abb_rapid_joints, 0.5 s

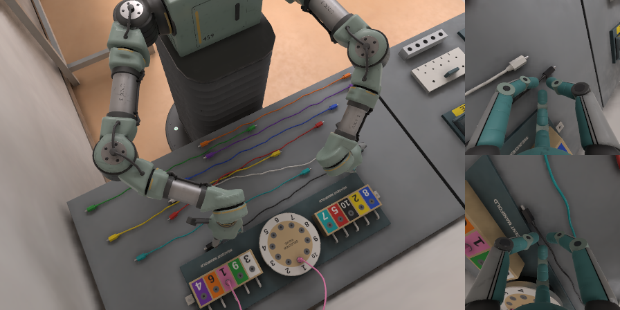R joints 87 35 -98 82 109 -99 -44, 591 -260 856, 9 -14 -99, -53 83 -17, 16, tips 0 -16 147, 13 8 147, -14 8 147. L joints 94 11 -125 69 126 -114 9, 571 226 853, -5 61 -79, -6 79 61, 16, tips 0 16 147, 14 -8 147, -14 -8 147. Torso joints 340. Base. Camera 716 -299 1868, -30 17 -94, 48 88 0
T_ROB_R: MoveAbsJ [86.9,35.4,-98.3,82.1,109.1,-98.5,-44.1], vmax, fine, tool0;
T_ROB_R: g_MoveTo 15.6;
T_ROB_R: Set_thumb [0.0,-15.7,146.5];
T_ROB_R: Set_index [13.2,8.3,147.1];
T_ROB_R: Set_middle [-13.8,8.4,146.5];
T_ROB_L: MoveAbsJ [94.0,10.6,-124.6,68.8,125.6,-113.9,9.3], vmax, fine, tool0;
T_ROB_L: g_MoveTo 15.5;
T_ROB_L: Set_thumb [0.0,15.6,146.7];
T_ROB_L: Set_index [13.6,-8.0,146.6];
T_ROB_L: Set_middle [-13.6,-8.1,146.8];
Set_torso [340.0];
Set_base [0.0,0.0,0.0];

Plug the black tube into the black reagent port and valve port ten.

T_ROB_R: MoveAbsJ [89.8,28.4,-106.6,76.7,109.8,-105.7,-22.4], vmax, fine, tool0;
T_ROB_R: g_MoveTo 15.3;
T_ROB_R: Set_index [13.7,8.3,146.9];
T_ROB_R: Set_middle [-14.1,8.5,147.1];
T_ROB_L: g_MoveTo 15.4;
T_ROB_L: Set_thumb [0.0,15.1,146.4];
T_ROB_L: Set_index [14.0,-8.1,147.1];
T_ROB_L: Set_middle [-13.8,-8.0,146.9];
